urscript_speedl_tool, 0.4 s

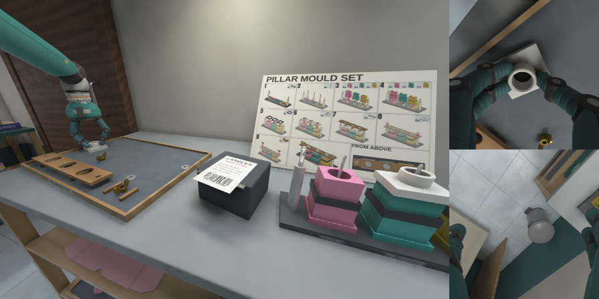R 400 -95 -138, 0 100 0, -42 0 91, 126, tips 0 -75 146, 12 74 147, -12 74 147. L -490 185 534, -1 100 1, 89 0 45, 24, tips 0 21 146, 12 -20 147, -12 -21 147. Base. Head 40 22. Camera 221, 0 37 93, 100 0 0

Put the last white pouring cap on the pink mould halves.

speedl(in_tool([0.000, 0.000, 0.000, 0.00, 0.00, 0.00]), a=5) # right
rq_move(0) # right
set_thumb([0.000, 0.000, 0.000]) # right
set_index([0.000, 0.000, 0.000]) # right
set_middle([0.000, 0.000, 0.000]) # right
speedl(in_tool([-0.034, 0.026, -0.031, 0.00, 0.00, 0.08]), a=5) # left
rq_move(239) # left
set_thumb([0.000, -0.008, -0.001]) # left
set_index([0.000, 0.007, -0.001]) # left
set_middle([0.000, 0.009, -0.001]) # left
set_base([0.000, 0.000, 0.000])
set_head([0.00, 0.00])
